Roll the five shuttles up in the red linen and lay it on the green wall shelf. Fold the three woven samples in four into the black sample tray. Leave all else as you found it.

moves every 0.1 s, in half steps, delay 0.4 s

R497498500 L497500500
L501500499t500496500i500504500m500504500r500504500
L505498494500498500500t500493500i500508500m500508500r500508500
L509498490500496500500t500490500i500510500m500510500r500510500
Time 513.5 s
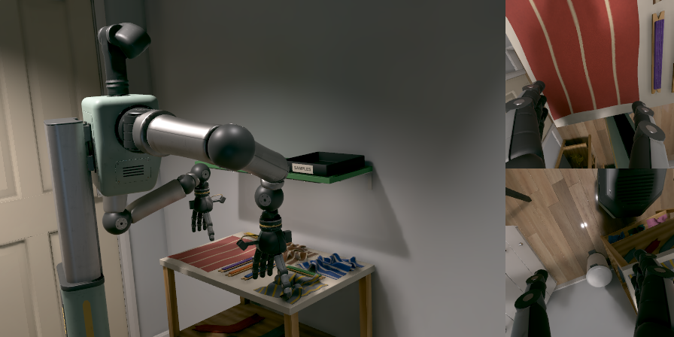C510 R511642586500600501459499591126t500425645i523574647m500574647r477574647e492540522 L449652742500600500541501409126t500576645i523426647m500426647r477426647e378623694

L515500486500496500500t500489500i500510500m500510500r500510500
L518500484500494500500t500491500i500510500m500510500r500510500
L520500481499494499500t500493500i500510500m500510500r500510500
L520502481499494499500t500494500i500511500m500511500r500511500
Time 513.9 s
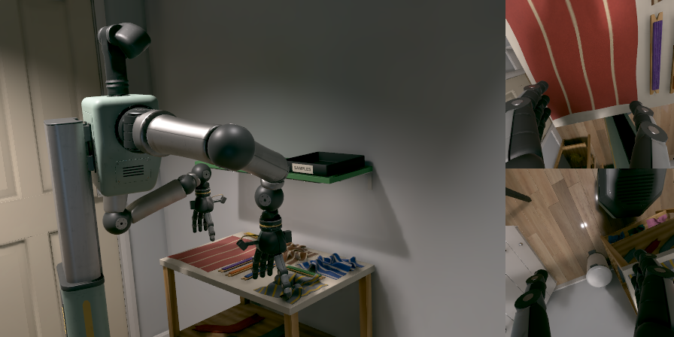C510 R511642586500600501459499591126t500425645i523574647m500574647r477574647e492540522 L451652740499600501543501410118t500569645i523434647m500434647r477434647e378623695

L520504481500492500500t500494500i500511500m500511500r500511500
L520504481500492500500t500493500i500511500m500511500r500511500
L520502481499494499500t500492499i500511500m500511500r500511500
L522502482500494497500t500491499i500512500m500512500r500512500
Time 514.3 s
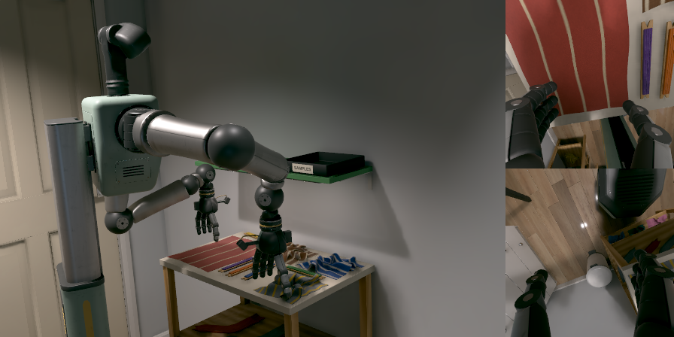C510 R511642586500600501459499591126t500425645i523574647m500574647r477574647e492540522 L455652736500600500547500411096t500559646i523446647m500446647r477446647e380623696

L519504482500492500500t500491500i500512500m500512500r500512500
L518506484500492500500t500490500i500512500m500512500r500512500
L519504482500494500500t500490500i500511500m500511500r500511500
L519504482500494500500t500490500i500505500m500505500r500505500
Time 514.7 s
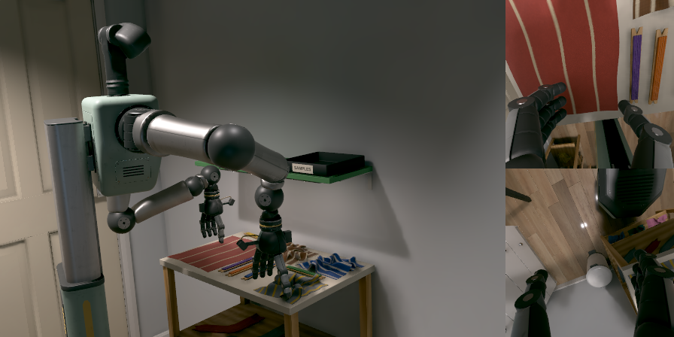C510 R511642586500600501459499591126t500425645i523574647m500574647r477574647e492540522 L461653732500600500551500414074t500551645i523460647m500460647r477460647e382623697

L518506484499494499500t500490500i500504500m500504500r500504500
L518506484499494499500t500489500
L519506482500494500500t500496500
L518506484500492500500t500493498i500505499m500505499r500505499
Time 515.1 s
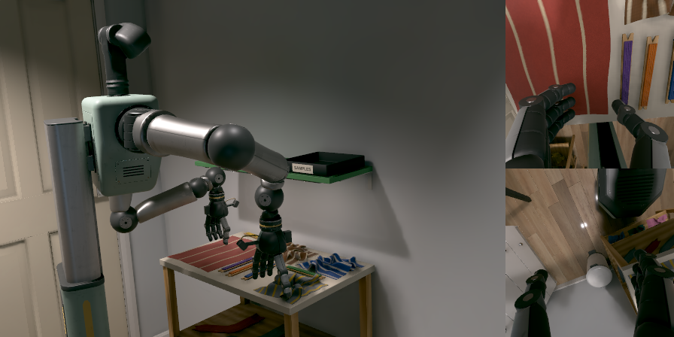C510 R511642586500600501459499591126t500425645i523574647m500574647r477574647e492540522 L465654728499600501556501417051t500541645i523472647m500472647r477472647e384623699

L518506484499492499500t500498500i500500499m500500499r500500499
L518508484499494499500t500495500i500499500m500499500r500499500
L518508484501494499500t500493499i500502500m500502500r500502500
L516508485501494499500t500486496i500507498m500507498r500507498
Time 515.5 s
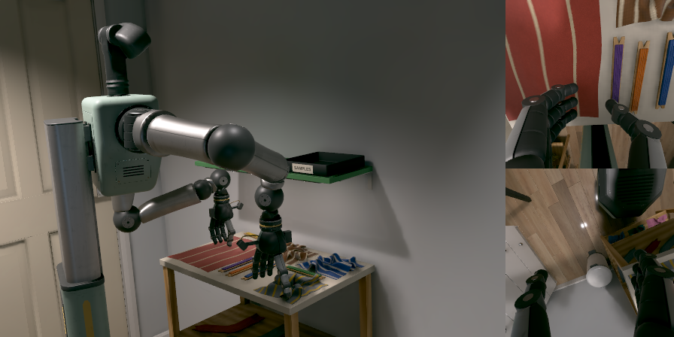C510 R511642586500600501459499591126t500425645i523574647m500574647r477574647e492540522 L470656724499600500560501420041t500533645i523475647m500475647r477475647e387623700

L515510486500496500500t500499500i500499500m500499500r500499500
L516512485499496499500
L516514485499496499500
L515516486
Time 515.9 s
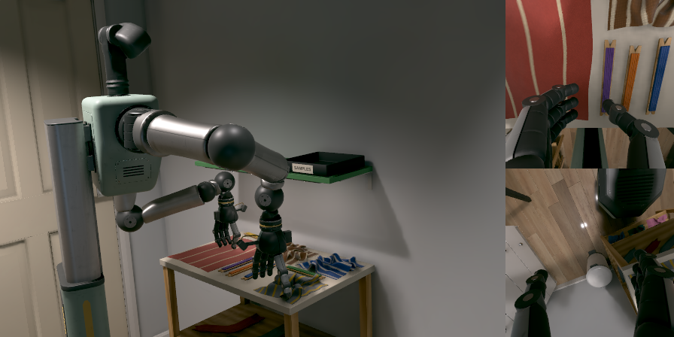C510 R511642586500600501459499591126t500425645i523574647m500574647r477574647e492540522 L474658720500600501564500423030t500525644i523477646m500477646r477477646e389623700

L516518488500498500500
L514518488500496500500
L509516490
L507512493
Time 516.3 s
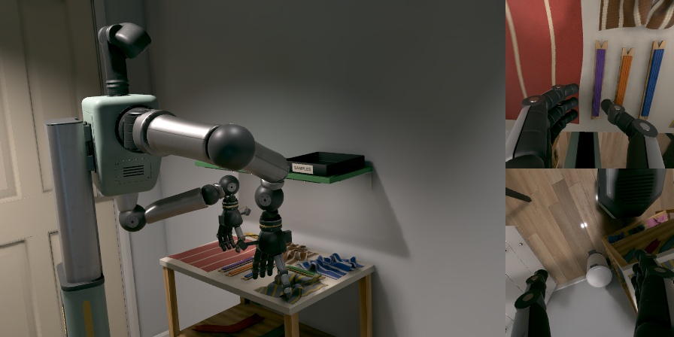C510 R511642586500600501459499591126t500425645i523574647m500574647r477574647e492540522 L478662717500600500566500425035t500527645i523474646m500474646r477474646e392623700

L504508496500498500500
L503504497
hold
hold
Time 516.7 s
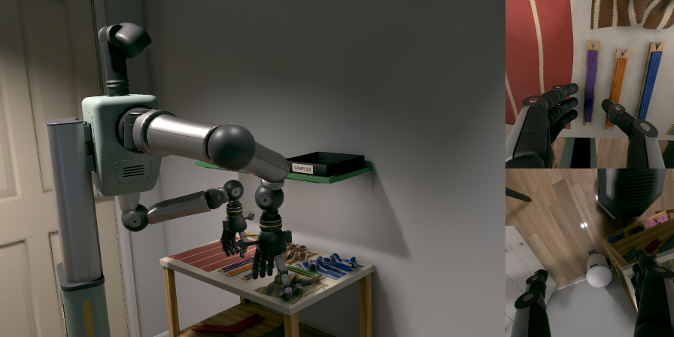C510 R511642586500600501459499591126t500425645i523574647m500574647r477574647e492540522 L481665715500600500567500426036t500527645i523474646m500474646r477474646e394622700

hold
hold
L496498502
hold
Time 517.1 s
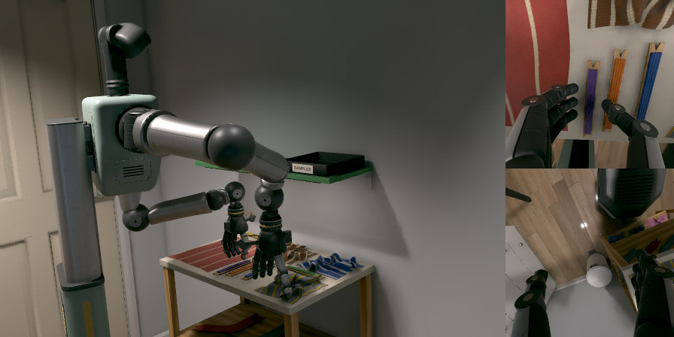C510 R511642586500600501459499591126t500425645i523574647m500574647r477574647e492540522 L482666714499600500568500426036t500527645i523474646m500474646r477474646e394622700

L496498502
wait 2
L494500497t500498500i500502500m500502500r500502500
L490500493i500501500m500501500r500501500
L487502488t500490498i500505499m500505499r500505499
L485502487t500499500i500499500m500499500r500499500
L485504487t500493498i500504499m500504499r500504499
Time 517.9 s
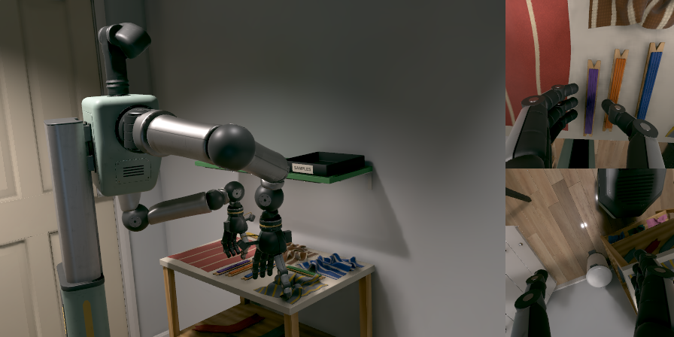C510 R511642586500600501459499591126t500425645i523574647m500574647r477574647e492540522 L481666714499600500568500426035t500527645i523474646m500474646r477474646e393622700

L485508487t500503501i500500501m500500501r500500501
L487510488
L488510489
L493510493
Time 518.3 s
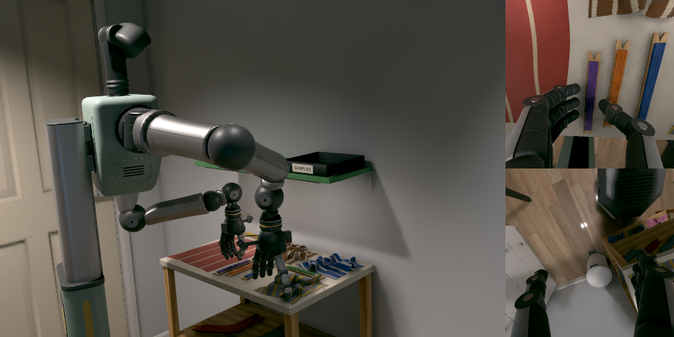C510 R511642586500600501459499591126t500425645i523574647m500574647r477574647e492540522 L478667711499600500568500426028t500522644i523477646m500477646r477477646e391623699

L494512497
L497514500
L497516500
L497516500
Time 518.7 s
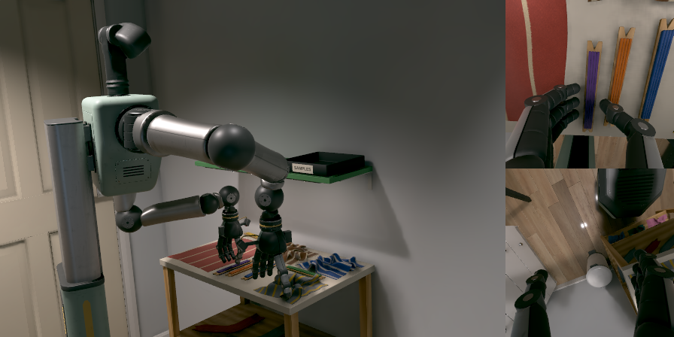C510 R511642586500600501459499591126t500425645i523574647m500574647r477574647e492540522 L476669709499600500568500426030t500525645i523477647m500477647r477477647e388623699

L497512500
L497510500
L499506501
L499502501
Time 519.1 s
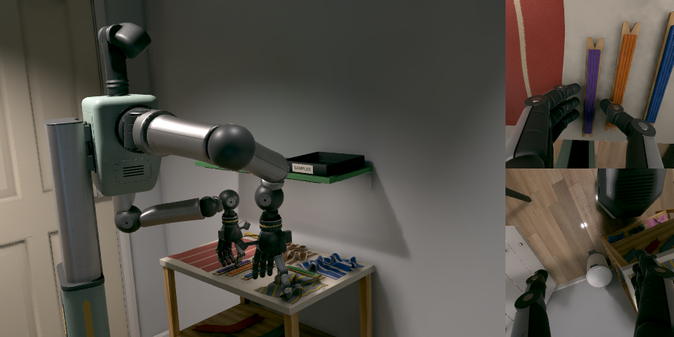C510 R511642586500600501459499591126t500425645i523574647m500574647r477574647e492540522 L476673709499600500568500426031t500525645i523477647m500477647r477477647e387623698

hold
hold
L497502500t500497500i500504500m500504500r500504500
L497504500t500495500i500506500m500506500r500506500
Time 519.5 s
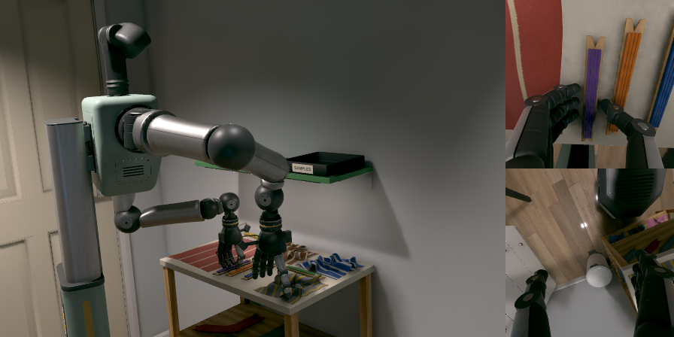C510 R511642586500600501459499591126t500425645i523574647m500574647r477574647e492540522 L476674709499600500568500426031t500525645i523477647m500477647r477477647e388623698

L497506500
Lt500495500i500506500m500506500r500506500
L499506499499500499500t500495500i500506500m500506500r500506500
Lt500495500i500506500m500506500r500506500
Lt500499499i500501499m500501499r500501499
Lt500496498i500502499m500502499r500503499
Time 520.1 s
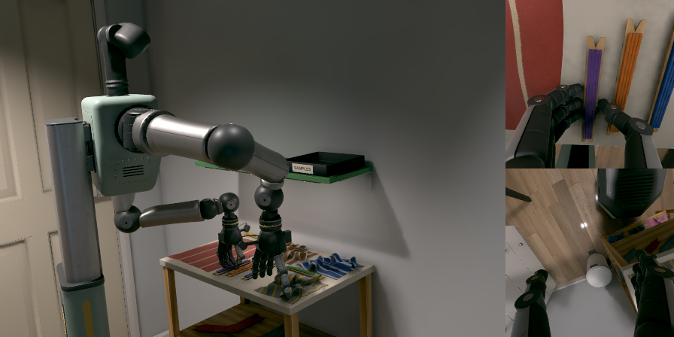C510 R511642586500600501459499591126t500425645i523574647m500574647r477574647e492540522 L476674709500600500568501426022t500521645i523481647m500482647r477482647e387623698

Lt500492497i500504498m500504498r500504498
Lt500491497m500505498r500505498
hold
L497504500
Li500505499
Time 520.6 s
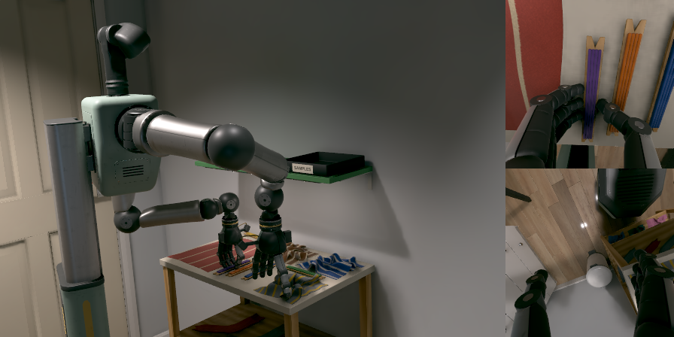C510 R511642586500600501459499591126t500425645i523574647m500574647r477574647e492540522 L476674709500600500568500427019t500519645i523483647m500483647r477483647e387623698

L497500500
L497494500
L497488500
L497484500
L497482500
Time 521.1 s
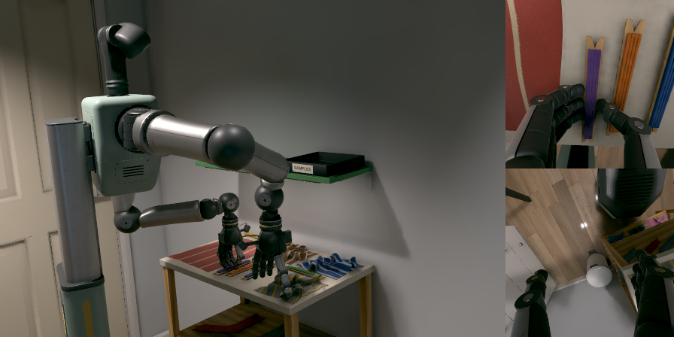C510 R511642586500600501459499591126t500425645i523574647m500574647r477574647e492540522 L476674709500600500568500427018t500519645i523483646m500484646r477484646e387623697

L497480503
L496482507500506500500
L492484512500512500500
L487482518500518500500
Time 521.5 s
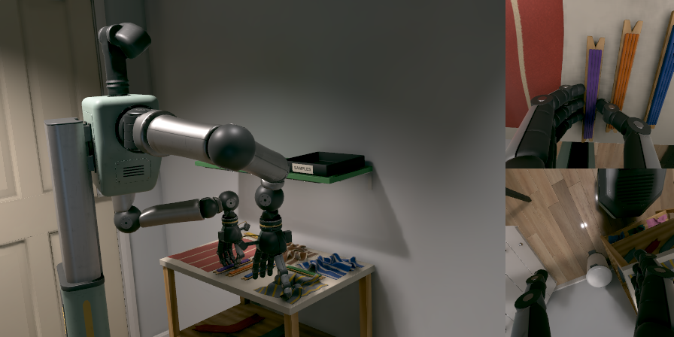C510 R511642586500600501459499591126t500425645i523574647m500574647r477574647e492540522 L476672708500600500568500426016t500518644i523484646m500484646r477484646e387623698

L483478522500522500500
L481482524500526500500
L482488526500530500500
L480494528500530500500e495500482
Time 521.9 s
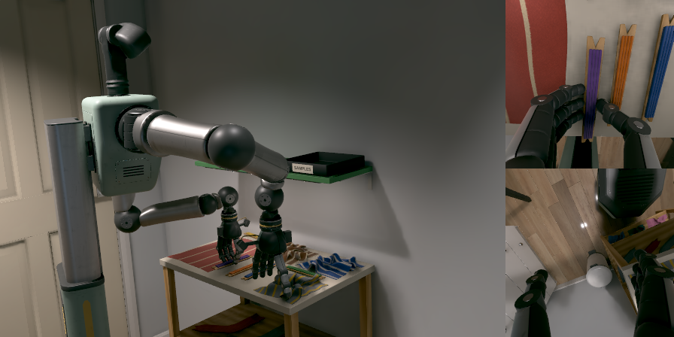C510 R511642586500600501459499591126t500425645i523574647m500574647r477574647e492540522 L475668710500600500563500422016t500518644i523484646m500484646r477484646e387623698

L480496528500530500500
L482500526500530500500
L483500528500532500500
L483500528500532500500
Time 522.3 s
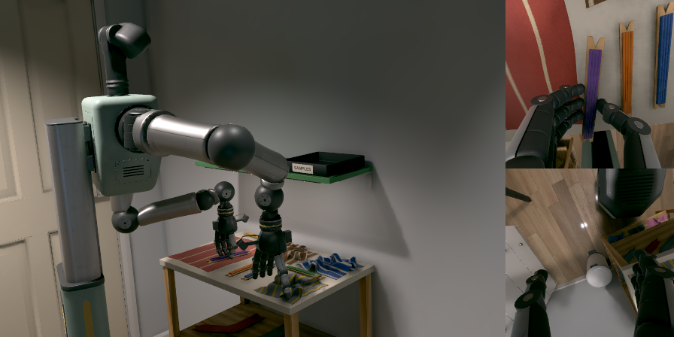C510 R511642586500600501459499591126t500425645i523574647m500574647r477574647e492540522 L472665716500600500546500411016t500518644i523484646m500484646r477484646e385623696

L482498526500530500500
L482500526500530500500
L482500526501530499500
L482500526501530499500
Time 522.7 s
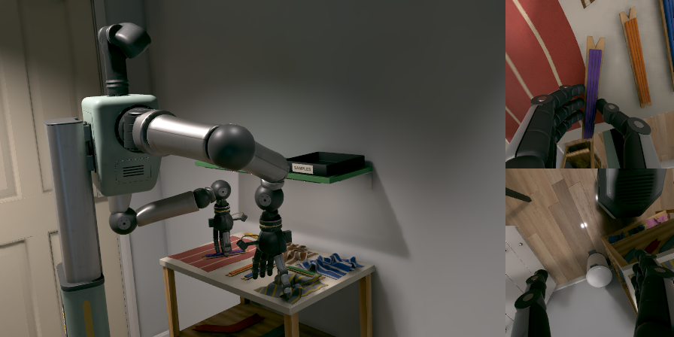C510 R511642586500600501459499591126t500425645i523574647m500574647r477574647e492540522 L468665722500600500523500403016t500518644i523484646m500484646r477484646e384623693

L483500525500530500500
L483500525500532500500
L483500525500530500500
L482500526500530500500
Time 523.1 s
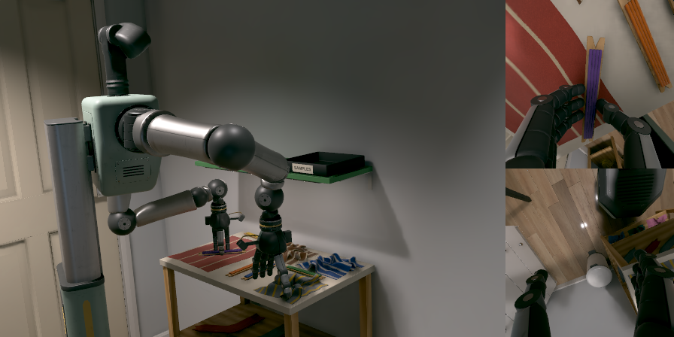C510 R511642586500600501459499591126t500425645i523574647m500574647r477574647e492540522 L464665727500600500500500400016t500518644i523484646m500484646r477484646e383623691

L482500526500530500500
L483500525500530500500
L483500525500530500500
L482502526500530500500
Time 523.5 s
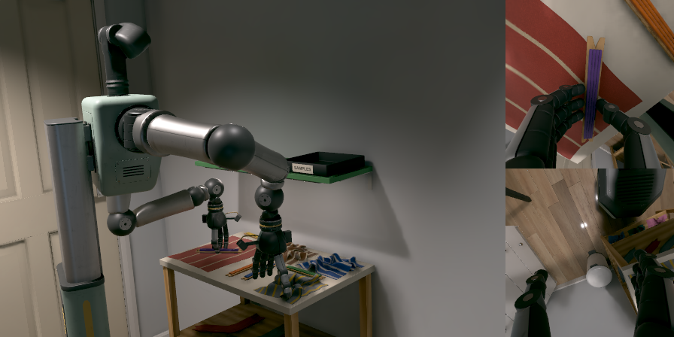C510 R511642586500600501459499591126t500425645i523574647m500574647r477574647e492540522 L461665733500600500477500403016t500518644i523484646m500484646r477484646e384623688

L482502526500530500500
L482504526500532500500
L482506526500530500500
L483512522500526500500
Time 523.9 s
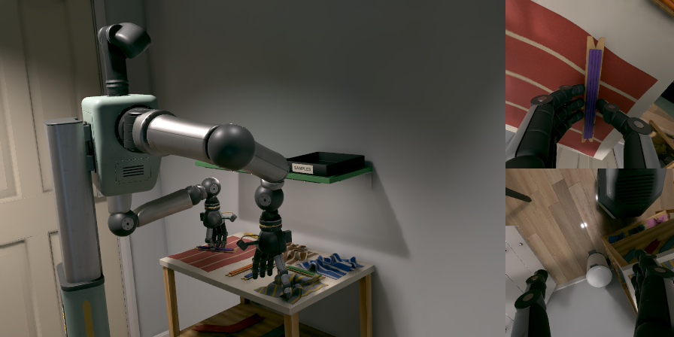C510 R511642586500600501459499591126t500425645i523574647m500574647r477574647e492540522 L457665738500600500455500411016t500518644i523484646m500484646r477484646e386622687

L484516518501522499500
L488514513501516499500
L492510509500510500500
hold
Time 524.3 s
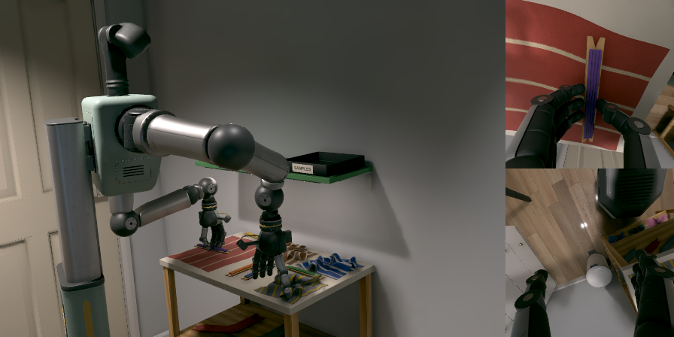C510 R511642586500600501459499591126t500425645i523574647m500574647r477574647e492540522 L454667744500600500435500424016t500518644i523484646m500484646r477484646e387622686

L497502503500502500500
hold
hold
L497500500
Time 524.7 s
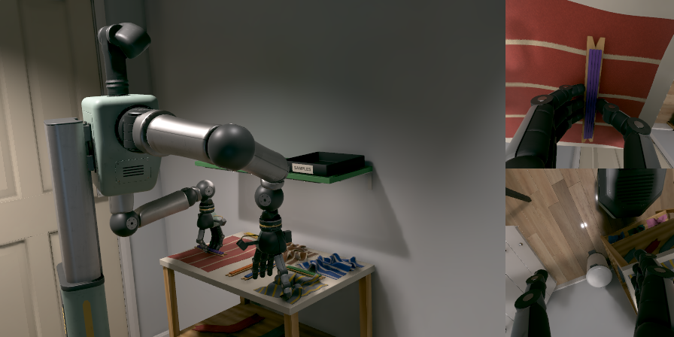C510 R511642586500600501459499591126t500425645i523574647m500574647r477574647e492540522 L452670746500600500428500431016t500518644i523484646m500484646r477484646e387622686

L497504500
L499508501
L499512501
L497510500
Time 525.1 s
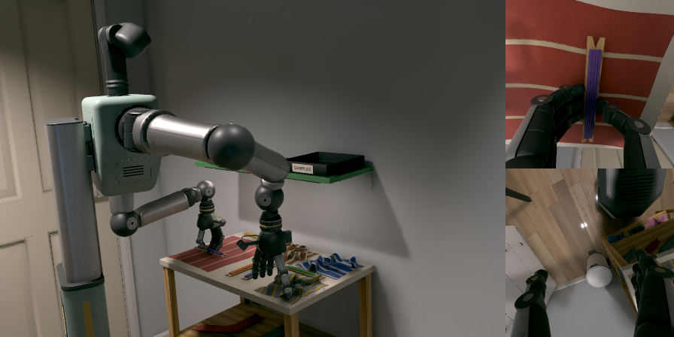C510 R511642586500600501459499591126t500425645i523574647m500574647r477574647e492540522 L452670746500600500427500431016t500518644i523484646m500484646r477484646e387622686

L497508500
L497506500
L497504500
L499502501
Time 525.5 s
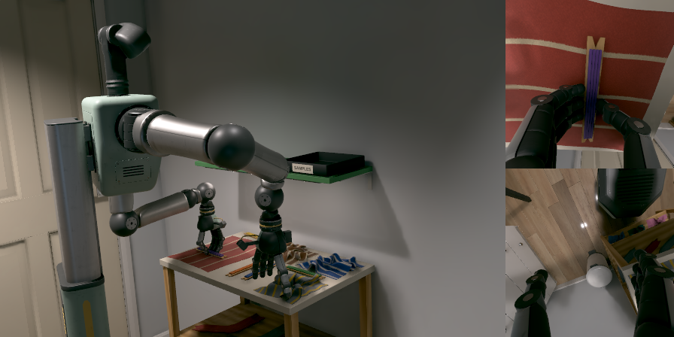C510 R511642586500600501459499591126t500425645i523574647m500574647r477574647e492540522 L452672747500600500427500431016t500518644i523484646m500484646r477484646e386622686

hold
hold
hold
Lt500496499i500502499m500501500r500502500
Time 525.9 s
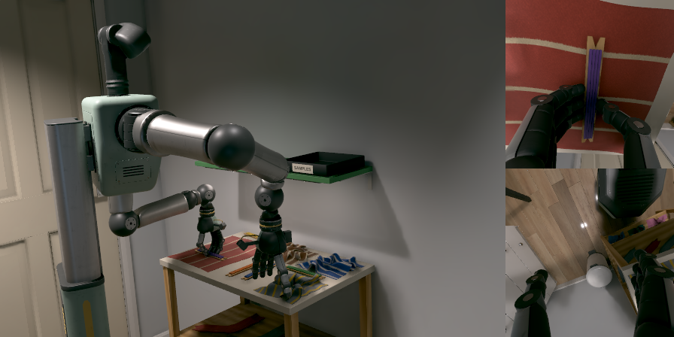C510 R511642586500600501459499591126t500425645i523574647m500574647r477574647e492540522 L452673746500600500427500431016t500518644i523484646m500484646r477484646e386622687

Lt500499500i500501500m500501500r500501500
Lt500501500i500499500m500499500r500499500
Li500499500
Lt500501500i500499500m500499500r500499500
L497500500t500501500i500498500m500498500r500498500
Lt500506500i500495500m500495500r500495500
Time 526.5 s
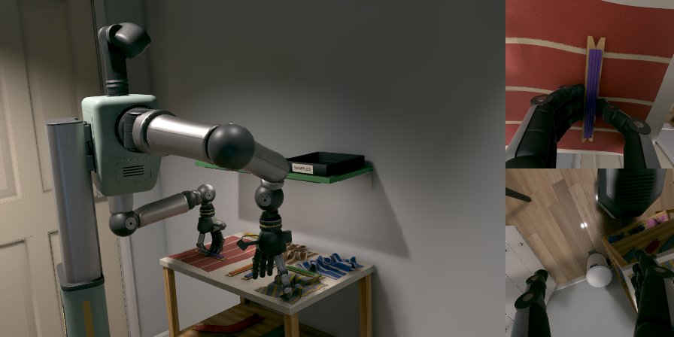C510 R511642586500600501459499591126t500425645i523574647m500574647r477574647e492540522 L452673747500600500427500431018t500519645i523484647m500484646r477484646e386622687

Lt500506500i500494500m500494500r500494500
hold
Lr500497500
hold
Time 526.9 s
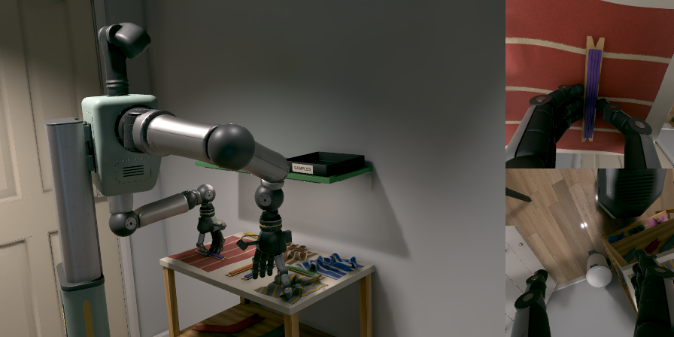C510 R511642586500600501459499591126t500425645i523574647m500574647r477574647e492540522 L452673746500600500427500431022t500521645i523481647m500481646r477481646e386622687

Lm500499500
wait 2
L497488500
L497476500
L500470500500496500500
L503472494500488500500
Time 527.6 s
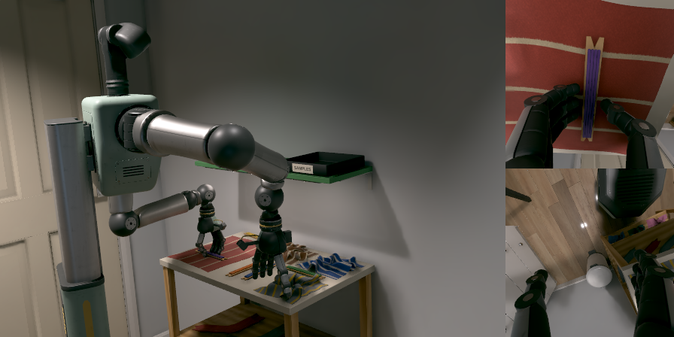C510 R511642586500600501459499591126t500425645i523574647m500574647r477574647e492540522 L452673746500600500427500431032t500526645i523476647m500476646r477476646e386622687

L512476481499480499500
L521480468500474500500
L526486462500470500500
L526494462500470500500
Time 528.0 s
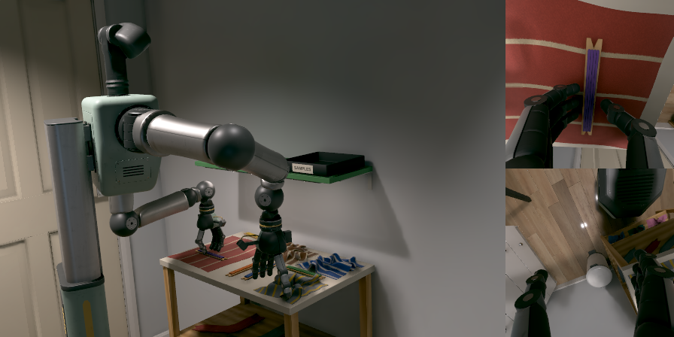C510 R511642586500600501459499591126t500425645i523574647m500574647r477574647e492540522 L452668746500600500429500430032t500526645i523476647m500476646r477476646e387622686

L524498468500470500500
L522498469500468500500
L523498472499470499500
L523500472499470499500
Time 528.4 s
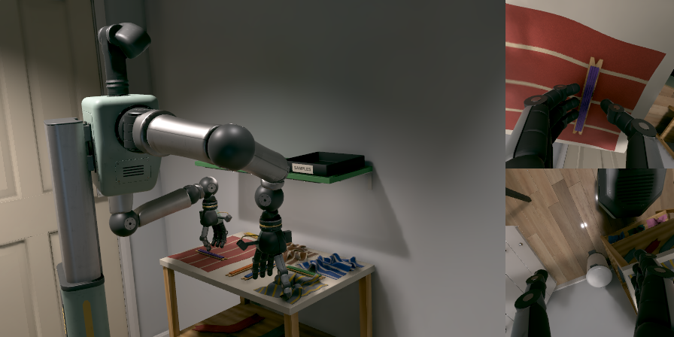C510 R511642586500600501459499591126t500425645i523574647m500574647r477574647e492540522 L457665739500600500445500417032t500526645i523476647m500476646r477476646e386622687

L521500471500470500500
L520498472500470500500
L521498473499470499500e510500504
L521500473499470499500e513500504
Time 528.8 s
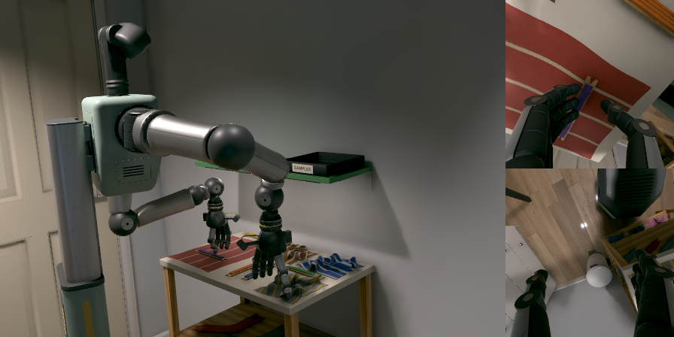C510 R511642586500600501459499591126t500425645i523574647m500574647r477574647e492540522 L463665732500600500466500406032t500526645i523476647m500476646r477476646e385623690

L521500473500470500500
L520498475500468500500
L520498475500468500500
L518500474500470500500
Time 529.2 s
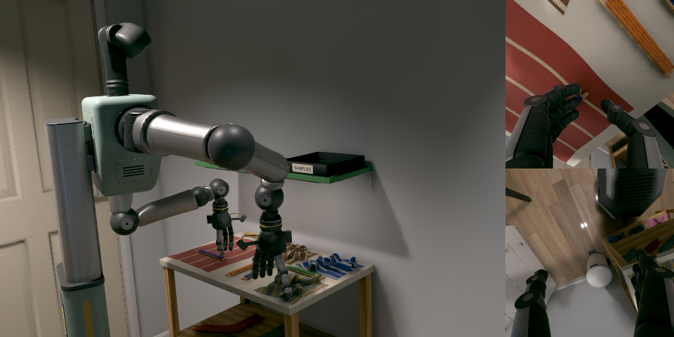C510 R511642586500600501459499591126t500425645i523574647m500574647r477574647e492540522 L468665726500600500488500401032t500526645i523476647m500476646r477476646e386623692

L520500475499470499500
L521500473499470499500
L521498473500470500500
L520498475500470500500
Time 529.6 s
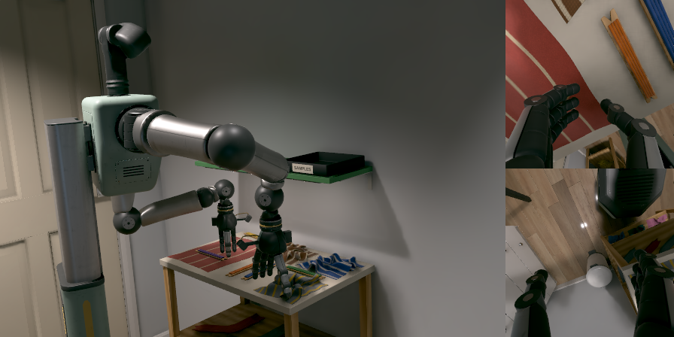C510 R511642586500600501459499591126t500425645i523574647m500574647r477574647e492540522 L473665720499600501512501401032t500526645i523476647m500476646r477476646e388623695

L521500476500470500500
L523500475500470500500
L524500473499470499500
L521502473499470499500
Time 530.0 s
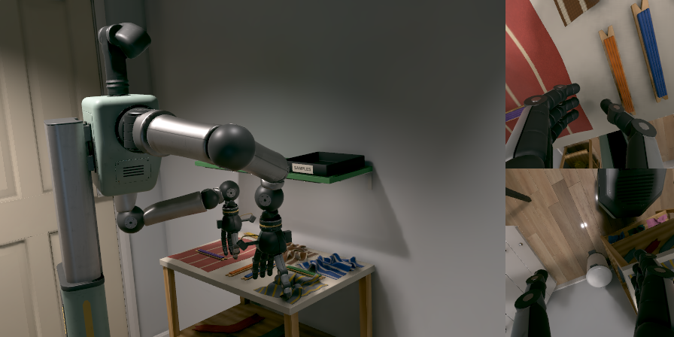C510 R511642586500600501459499591126t500425645i523574647m500574647r477574647e492540522 L478665714500600500535500406032t500526645i523476647m500476646r477476646e391623697

L519508476500474500500
L517514481500478500500
L512512487501484499500
L507508490501490499500
